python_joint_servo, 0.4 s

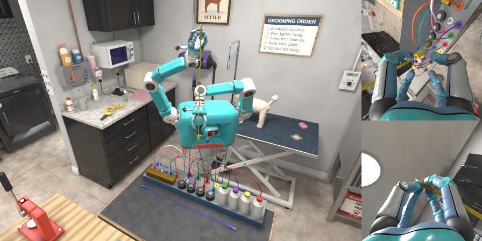R joints 161 59 -95 84 25 -52 -44, 371 -139 1809, 67 8 74, 45 75 -48, 7, tips 0 -5 122, 16 0 122, 0 15 123, -6 0 123. L joints 147 21 -85 84 -71 78 -52, 358 -125 1295, 59 -12 -80, -69 -58 -43, 44, tips 0 29 123, 29 0 123, 0 -29 123, -29 0 123. Torso joints 468. Base. Camera 1381 -332 1923, -87 9 -48, 11 99 -1
right.servo_j([2.803, 1.031, -1.664, 1.463, 0.430, -0.911, -0.768])
right.gripper.move(0.007)
right.move_thumb(0.000, -0.005, 0.122)
right.move_index(0.016, 0.000, 0.122)
right.move_middle(0.000, 0.015, 0.123)
right.move_ring(-0.006, 0.000, 0.123)
left.servo_j([2.564, 0.374, -1.477, 1.459, -1.236, 1.368, -0.905])
left.gripper.move(0.044)
left.move_thumb(0.000, 0.029, 0.123)
left.move_index(0.029, 0.000, 0.123)
left.move_middle(0.000, -0.029, 0.123)
left.move_ring(-0.029, 0.000, 0.123)
torso.move(0.468)
base.move(0.000, 0.000, 0.000)

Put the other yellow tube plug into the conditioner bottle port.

right.gripper.move(0.000)
right.move_thumb(0.000, 0.004, 0.117)
right.move_index(0.004, -0.002, 0.116)
right.move_middle(0.002, 0.004, 0.117)
right.move_ring(0.008, 0.000, 0.114)
left.servo_j([2.522, 0.357, -1.537, 1.476, -1.275, 1.294, -0.898])
left.move_thumb(0.000, 0.028, 0.123)
left.move_ring(-0.028, 0.000, 0.123)
